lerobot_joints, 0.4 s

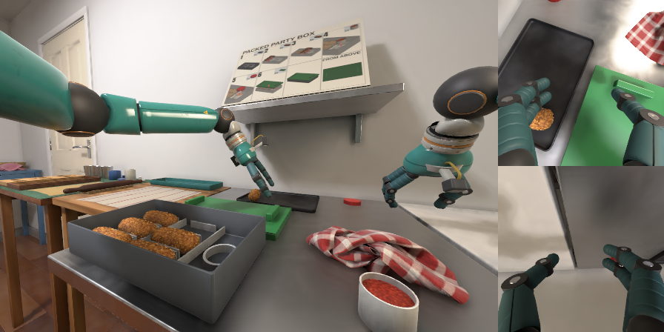R joints 94 56 -58 97 52 -79 -29, 671 -162 55, 57 -1 -82, 0 100 0, 66, tips 0 -42 146, 12 41 147, -12 41 147. L joints 92 67 -55 81 -75 67 -133, 636 180 63, 19 -52 -83, -96 -29 -3, 92, tips 0 55 145, 12 -54 147, -12 -54 147. Torso joints 370. Base. Head 24 4. Camera 176 36 159, 91 40 -7, 40 -92 0
{"right_j1.pos": 94.3, "right_j2.pos": 56.2, "right_j3.pos": -57.5, "right_j4.pos": 96.8, "right_j5.pos": 52.0, "right_j6.pos": -78.9, "right_j7.pos": -28.6, "right_grip.pos": 52, "right_thumb_x.pos": 0.0, "right_thumb_y.pos": -42.2, "right_thumb_z.pos": 145.8, "right_index_x.pos": 11.5, "right_index_y.pos": 40.9, "right_index_z.pos": 146.7, "right_middle_x.pos": -11.5, "right_middle_y.pos": 40.6, "right_middle_z.pos": 146.7, "left_j1.pos": 91.9, "left_j2.pos": 66.6, "left_j3.pos": -54.8, "left_j4.pos": 81.3, "left_j5.pos": -74.9, "left_j6.pos": 67.0, "left_j7.pos": -132.6, "left_grip.pos": 73, "left_thumb_x.pos": 0.0, "left_thumb_y.pos": 54.9, "left_thumb_z.pos": 145.2, "left_index_x.pos": 11.5, "left_index_y.pos": -53.7, "left_index_z.pos": 146.7, "left_middle_x.pos": -11.5, "left_middle_y.pos": -53.7, "left_middle_z.pos": 146.9, "t1.pos": 370.2, "forward.pos": 0.0, "left.pos": 0.0, "turn_left.pos": 0.0, "pan.pos": 23.8, "tilt.pos": 4.0}

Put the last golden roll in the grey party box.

{"right_j1.pos": 94.3, "right_j2.pos": 56.3, "right_j3.pos": -57.5, "right_j4.pos": 96.9, "right_j5.pos": 52.0, "right_j6.pos": -78.9, "right_j7.pos": -28.6, "right_grip.pos": 52, "right_thumb_x.pos": 0.0, "right_thumb_y.pos": -41.1, "right_thumb_z.pos": 145.8, "right_index_x.pos": 11.5, "right_index_y.pos": 41.3, "right_index_z.pos": 146.8, "right_middle_x.pos": -11.5, "right_middle_y.pos": 41.0, "right_middle_z.pos": 146.8, "left_j1.pos": 91.9, "left_j2.pos": 66.6, "left_j3.pos": -54.8, "left_j4.pos": 81.5, "left_j5.pos": -74.9, "left_j6.pos": 67.0, "left_j7.pos": -132.5, "left_grip.pos": 73, "left_thumb_x.pos": 0.0, "left_thumb_y.pos": 55.0, "left_thumb_z.pos": 145.1, "left_index_x.pos": 11.5, "left_index_y.pos": -54.0, "left_index_z.pos": 146.6, "left_middle_x.pos": -11.5, "left_middle_y.pos": -53.6, "left_middle_z.pos": 146.8, "t1.pos": 370.2, "forward.pos": 42.1, "left.pos": 59.9, "turn_left.pos": 0.0, "pan.pos": 23.8, "tilt.pos": 4.0}
